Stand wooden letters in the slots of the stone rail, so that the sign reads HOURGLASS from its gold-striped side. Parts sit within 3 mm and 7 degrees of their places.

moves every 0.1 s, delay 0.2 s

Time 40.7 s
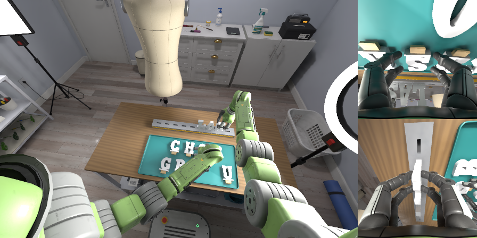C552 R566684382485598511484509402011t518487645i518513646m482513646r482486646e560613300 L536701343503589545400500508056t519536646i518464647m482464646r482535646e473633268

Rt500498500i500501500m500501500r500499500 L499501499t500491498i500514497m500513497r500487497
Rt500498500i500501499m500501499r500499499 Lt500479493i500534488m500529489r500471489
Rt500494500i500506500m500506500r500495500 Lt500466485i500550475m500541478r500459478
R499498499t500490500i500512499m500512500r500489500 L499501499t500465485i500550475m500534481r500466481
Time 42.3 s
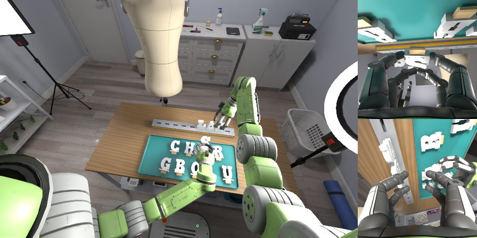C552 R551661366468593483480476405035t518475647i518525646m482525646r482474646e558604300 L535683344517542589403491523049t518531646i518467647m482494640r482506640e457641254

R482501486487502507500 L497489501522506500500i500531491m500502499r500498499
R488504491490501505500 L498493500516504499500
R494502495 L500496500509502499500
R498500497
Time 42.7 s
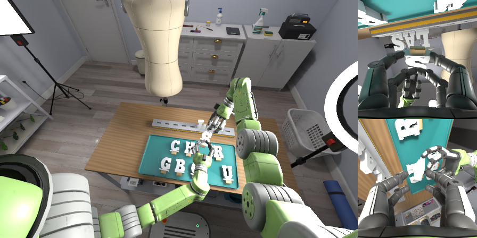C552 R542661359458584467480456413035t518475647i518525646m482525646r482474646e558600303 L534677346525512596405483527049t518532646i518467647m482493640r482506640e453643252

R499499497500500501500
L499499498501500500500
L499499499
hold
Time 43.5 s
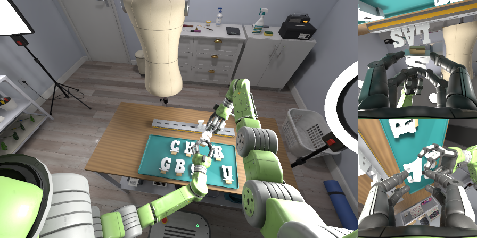C552 R542661359457584466481455413035t518475647i518525646m482525646r482474646e558599304 L534677346525510596405483527049t518532646i518467647m482493640r482506640e453644252

R495512493t500505500i500495500m500496500
R493513493t500505500i500495500m500496500r500504500 Lt500479495i499531491m500502499r500498499
R493512493t500505500i500495500m500496500r500504500 Li499531491
R495508495t500505500i500495500m500496500 Li499531491
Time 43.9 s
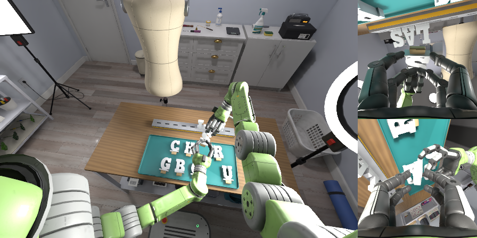C552 R540666357457584466481455413024t518481647i518520647m482521646r482478646e557604302 L534676346525510596405483527049t518532646i518467647m482493640r482506640e453644252

R497505496t500505500i500495500m500496500r500504500 Li499530491m500501499r500499499
R498503498t500505500i500495500m500496500r500504500 Lt500480495i499529492r500500501
Rt500501500i500499500m500496501 Lt500481495i498527492m500499500r500501500
Rm500496500r500504500 Li498527493m500499501r500501501
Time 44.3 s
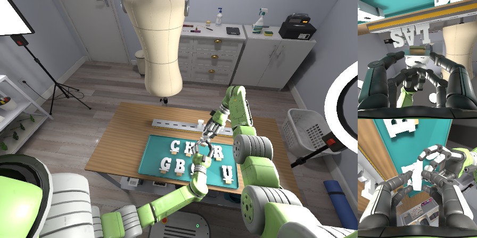C552 R539668356457584466481455413014t518486647i518515647m482516646r482483646e556606301 L534677346525510596405483527049t518532647i518467647m482493640r482507640e453644252

R499499498i500500499m500498500r500504500 Lt500482495i498527493
Rt500503499i500498499m500498499r500500501 Lt500481495i498528492
Rt500515493i500480491m500480491r500517492 Li498528493m500501500r500499500
Rt500527485i500463479m500463478r500534479 Li498528492
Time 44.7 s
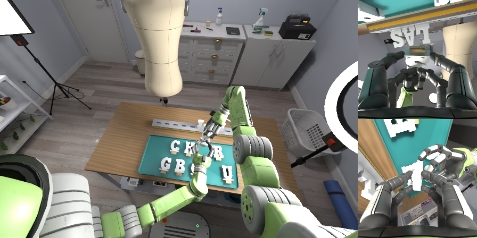C552 R539668356457584466481455413012t518486647i518514646m482514646r482486646e556606300 L534676346525510596405483527049t518532647i518467647m482492641r482508641e453644252

Rt500535478i500454467m500454466r500544467 Lt500486497i499521496m500500499r500500499
Ri500456468m500456467r500543469 Lt500495499i499507499m500499500r500501500
R500499501t500533479m500456468 L500500500t500501500i500499500
Rr500542470 L500499501t500501500i500499500m500498501r500502501
R500499501 L500499501t500501500i500498500m500497501r500503501
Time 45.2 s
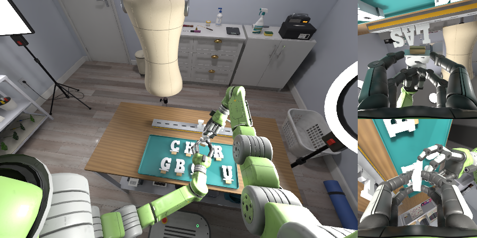C552 R539669356457584466481455413009t518488646i518513645m482512646r482487645e556606301 L534676346525510596405483527051t518533647i518466647m482492641r482508641e454644252

R500500502 L500499501t500502500i500498500m500497501r500503501
R501499503501500500500 L499500501t500505500i500495500m500491502r500509502
R505498507504500498500 L498499497498500500500t500511500i500490500m500477504r500523504
R511499510508499496500 L496498492496500500500t500508500i500493500m500475504r500526504
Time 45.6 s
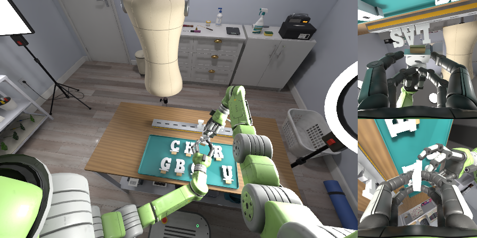C552 R539669357457584466481455413009t518488646i518513645m482512646r482487645e556605302 L534676347525510596405483527056t518535647i518464647m482489642r482510642e454644253

R523499512512498494500 L492496488492500501500t500503500i500497500m500479503r500521503
R534499514515498492500 L487495485488500502500t500497499i500502499r500512501
R544501514516498491500 L483493485485500503500i500503499m500494500
R551502514516498491500 L479492487483500503500m500497500r500503500
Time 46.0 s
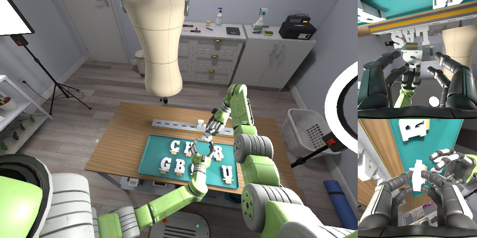C552 R547669362463590477480468407009t518488646i518513645m482512646r482487645e559607299 L532676343525519595405484528071t518543647i518457647m482464646r482536646e448642250

R554505514516498491500 L476491490481500503500t500499500i500501500
R552508515515498491500 L474492493481500503500
R544511516513498492500 L474492496481499503500
R534511518511498493500 L474492498481499503500
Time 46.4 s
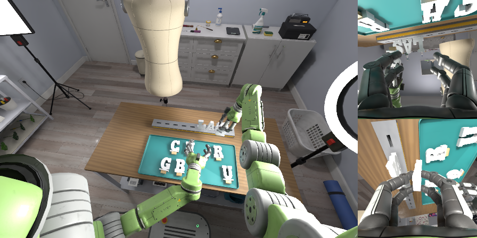C552 R569671369476597498481493402009t518488646i518513645m482512646r482487645e565611296 L522673338524544586406488532065t518540646i518459646m482460646r482539646e440637245

R519513517508499495500 L476492499481500503500
R506513516505500497500 L480494500481500503500
R499510511503500499500 L485495500484500503500
R496505507 L490496501488500502500
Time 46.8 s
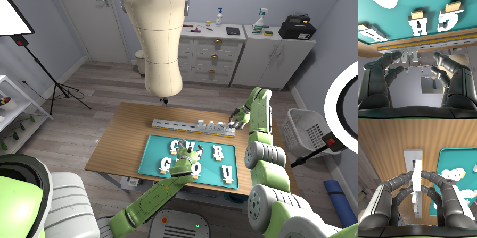C552 R581676377484598510483507402009t518488646i518513645m482512646r482487645e568612298 L512671337522567571407493535065t518540646i518460646m482460646r482540646e441632242

R496502503 L495498500493499501500
hold
L499500499
hold
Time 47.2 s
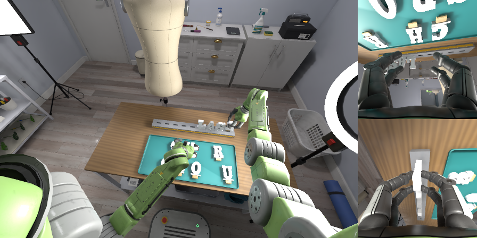C552 R581679380484598512483509402009t518488646i518513645m482512646r482487645e568611299 L509670337520577560407497536065t518540646i518460646m482460646r482540646e443631243

hold
hold
R499500499500499499500
R499500498499497499500
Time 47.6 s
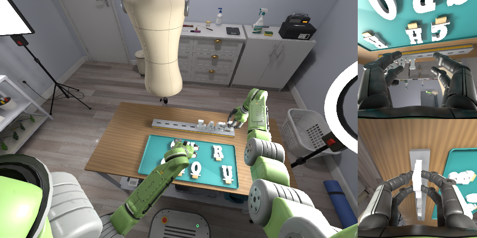C552 R581679380484598512483509402009t518488646i518513645m482512646r482487645e568611299 L509670337520577560407496535065t518540646i518460646m482460646r482540646e443631243

R499502498499497499500
R500503499
R500504499
R500504499
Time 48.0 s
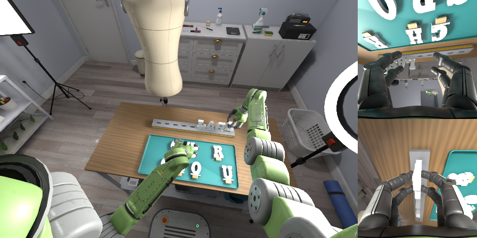C552 R580680380485598510486508401009t518488646i518513645m482512646r482487645e567611300 L509670337520577560407496535065t518540646i518460646m482460646r482540646e444631243

R499505498
R499504499
R499504499
R500504499
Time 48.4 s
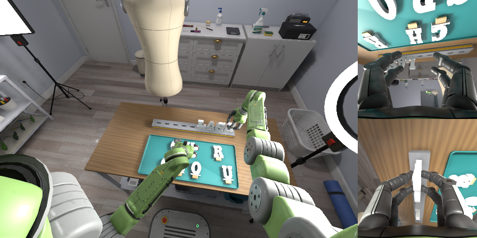C552 R580683380485598510486508401009t518488646i518513645m482512646r482487645e567611300 L509670337520577560407496535065t518540646i518460646m482460646r482540646e443631243

R500504498
hold
hold
Rt500517492i500475488m500475488r500524488 L499497500498505499500t500494500i500506500m500506500r500494500
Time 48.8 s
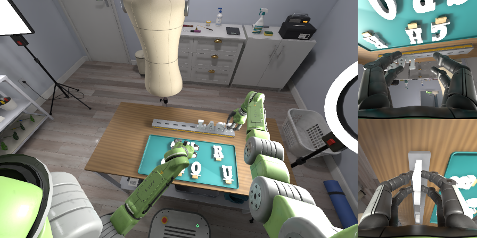C552 R581684380485598510486508401009t518488646i518513645m482512646r482487645e568611300 L509670337520577560407496535065t518540646i518460646m482460646r482540646e444631243

Rt500501500i500499500m500499500r500501500 L499496501496510499500t500489500i500511500m500511500r500489500
Rt500499500i500501500m500501500r500499500 L497494502494513499500t500488500i500512500m500512500r500488500
Rt500499500i500501500m500501500r500499500 L496492503493516498500t500496500i500504500m500503500r500497500
Rt500498499i500501499m500501499r500499499 L495489506492518497500t500491498i500514497m500514497r500486497
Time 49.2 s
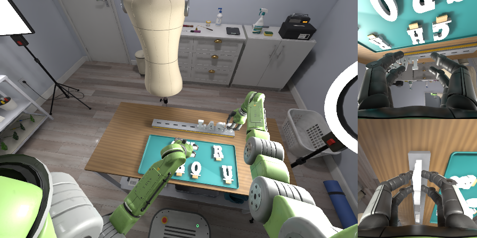C552 R581684380485598511486509401013t518486646i518515646m482514647r482486646e568611300 L508669338528580553411500547047t518531647i518468646m482469647r482531646e445630244

Ri500502500m500502500r500498500 L494489509492518497500t500498500i500502500m500502500r500498500
Rt500491500i500509500m500509500r500491500 L493489512492518498500t500495499i500507499m500507499r500493499
R499498499t500485500i500514500m500515500r500484501 L492490514492518498500t500483495i500523492m500523492r500477492
R500495499t500482501i500518500m500518500r500481501 L491490515492518497500t500496499i500507499m500507499r500493499
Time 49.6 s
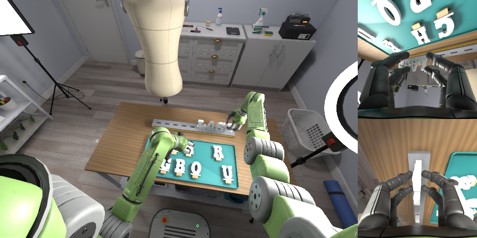C552 R581684380485598510486508401019t518483646i518518646m482517646r482482646e568611300 L506665341543584534427509568035t518525646i518475646m482475646r482524646e450629250

R501491498t500483500i500517500m500518500r500482500 L490491516492518497500t500504502i500495502m500494502r500506502
R502484497r500489500 L490493516492518498500i500486505
R499479495t500494500 L490494516492518498500
R487479489500504500500 L490494517492518498500
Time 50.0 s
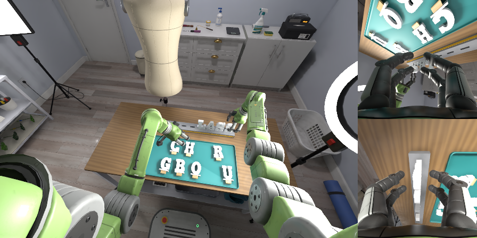C552 R581681379485598511486509401059t518462646i518537646m482537646r482462646e568611299 L503662347552585511448521583029t518523646i518479646m482478646r482521646e454625266

R472483480501509501500 L490495517492518498500
R457491471502515503500 L490496516492518498500
R446498466502519504500 L490496516493518497500
R441503465502522504500 L490497517493517497500
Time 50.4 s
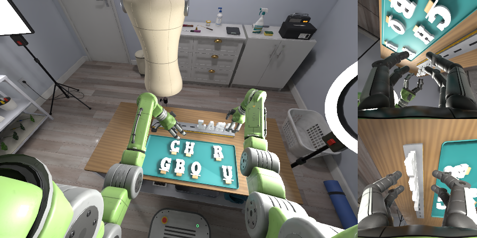C552 R568674370485598516470511405063t518460646i518539646m482540646r482461646e561620288 L498659355555582483477534591034t518525647i518475647m482475646r482525646e455617286

R441506466502524504500 L490498517493517498500
R441508466502525505500 L491499517494515499500
R441510466502525506500 L492500517496511499500
R441511466503525505500 L493501514498507500500
